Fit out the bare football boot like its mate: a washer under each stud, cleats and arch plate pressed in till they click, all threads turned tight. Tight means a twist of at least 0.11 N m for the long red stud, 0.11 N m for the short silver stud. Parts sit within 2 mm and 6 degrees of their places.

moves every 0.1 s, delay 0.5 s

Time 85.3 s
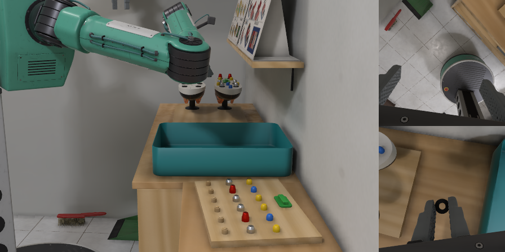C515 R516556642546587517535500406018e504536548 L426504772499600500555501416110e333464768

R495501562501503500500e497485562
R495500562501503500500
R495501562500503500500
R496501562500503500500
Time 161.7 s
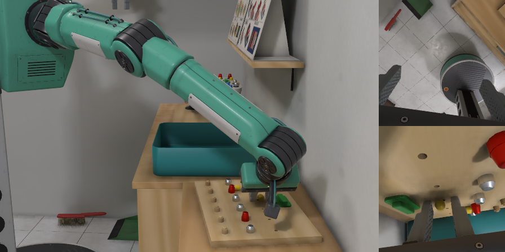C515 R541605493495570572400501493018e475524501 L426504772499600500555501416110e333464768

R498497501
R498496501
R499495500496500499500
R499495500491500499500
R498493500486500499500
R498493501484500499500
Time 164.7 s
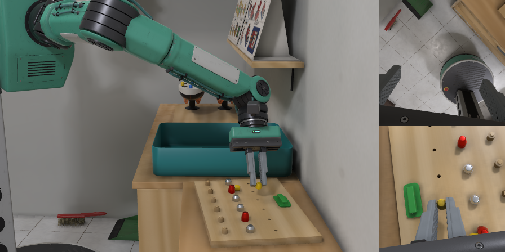C515 R540599495504582443400500493013e463511491 L426504772499600500555501416110e333464768

hold
hold
hold
hold
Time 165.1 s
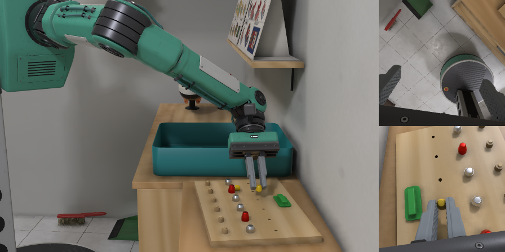C515 R540600495506572431400501493013e466513493 L426504772499600500555501416110e333464768

R499499500
R499499499
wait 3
R498503500
R498507500
R499505500
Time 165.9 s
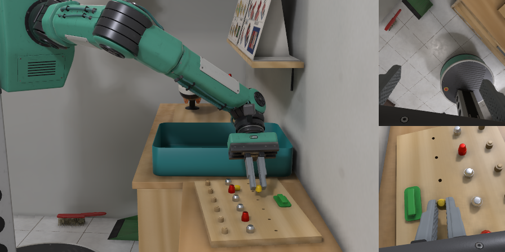C515 R540600494505572430400501493013e466513493 L426504772499600500555501416110e333464768

R499501500
hold
hold
hold
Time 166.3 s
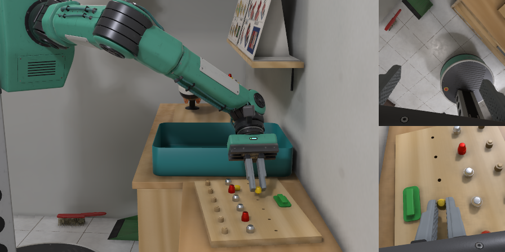C515 R540602494505572430400501493013e467514494 L426504772499600500555501416110e333464768

R499499500
R499501500
R499502500
R499502500
R499502500
R499502500
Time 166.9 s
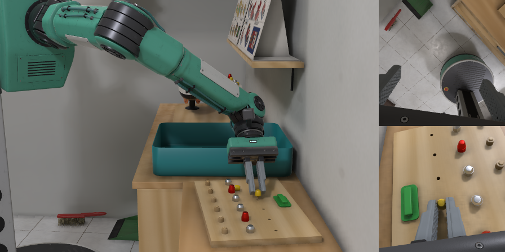C515 R540603494505572430400501493013e467514494 L426504772499600500555501416110e333464768

R499501501
R499500501
hold
hold
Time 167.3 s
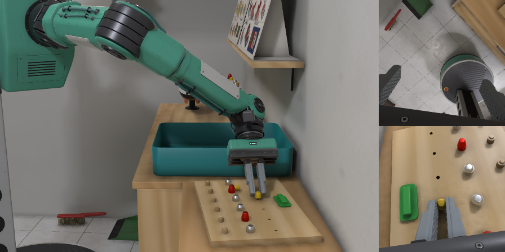C515 R540604494505572430400501493013e467514494 L426504772499600500555501416110e333464768

R499499500500500500510
hold
hold
hold
hold
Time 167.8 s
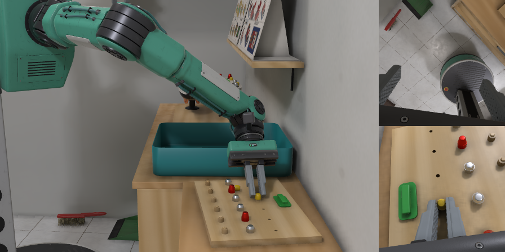C515 R540605494505572430400501493013e468515494 L426504772499600500555501416110e333464768

hold
R498488504
R498479508
R498484506
R499494503
hold
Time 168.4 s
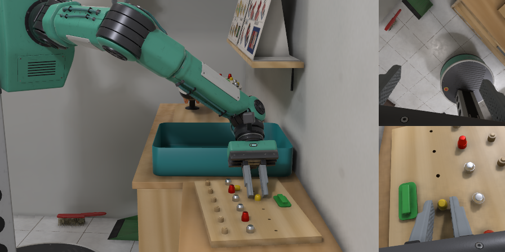C515 R540605494505572430400501493022e468515494 L426504772499600500555501416110e333464768

hold
R499500497515495502500
R499501496529490504500
R498498493533489505500e471484484
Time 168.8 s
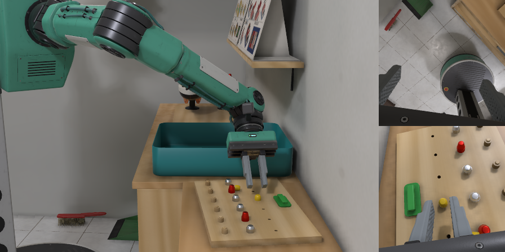C515 R539600496505572430400501493023e466513493 L426504772499600500555501416110e333464768

R499497493533489506500e476491488
R499497496533489507500e486497493
R499498499530490508500
R499498501519493505500
